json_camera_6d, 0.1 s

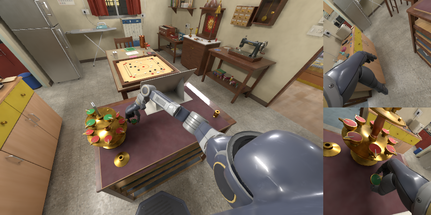R -183 88 702, 0 82 58, -100 3 -4, 21, tips 15 20 125, 15 70 126, 7 43 65, -10 41 57, -22 41 52. L -671 294 357, 0 70 71, 50 62 -61, 96, tips 15 12 123, 21 -106 124, 4 -106 125, -13 -107 122, -28 -104 102. Base. Head -25 45. Camera 1445, 0 -71 -71
{"right": {"position": [-0.183, 0.088, 0.702], "rotation": [0.053, 0.575, -0.816, -0.999, 0.035, -0.041], "gripper": 0.021, "thumb": [0.015, 0.020, 0.125], "index": [0.015, 0.070, 0.126], "middle": [0.007, 0.043, 0.065], "ring": [-0.010, 0.041, 0.057], "little": [-0.022, 0.041, 0.052]}, "left": {"position": [-0.671, 0.294, 0.357], "rotation": [0.867, -0.353, 0.351, 0.498, 0.615, -0.611], "gripper": 0.096, "thumb": [0.015, 0.012, 0.123], "index": [0.021, -0.106, 0.124], "middle": [0.004, -0.106, 0.125], "ring": [-0.013, -0.107, 0.122], "little": [-0.028, -0.104, 0.102]}, "base": [0.000, 0.000, 0.000], "head": [-0.435, 0.784]}

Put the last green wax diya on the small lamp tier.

{"right": {"position": [-0.189, 0.053, 0.683], "rotation": [-0.058, 0.574, -0.816, -0.998, -0.044, 0.040], "gripper": 0.006, "thumb": [0.016, 0.034, 0.122], "index": [0.017, 0.056, 0.122], "middle": [0.007, 0.044, 0.063], "ring": [-0.010, 0.041, 0.057], "little": [-0.021, 0.041, 0.051]}, "left": {"position": [-0.671, 0.294, 0.357], "rotation": [0.867, -0.352, 0.352, 0.498, 0.615, -0.611], "gripper": 0.096, "thumb": [0.015, 0.012, 0.123], "index": [0.021, -0.106, 0.124], "middle": [0.004, -0.106, 0.125], "ring": [-0.013, -0.107, 0.122], "little": [-0.028, -0.104, 0.102]}, "base": [0.000, 0.000, 0.000], "head": [-0.434, 0.784]}
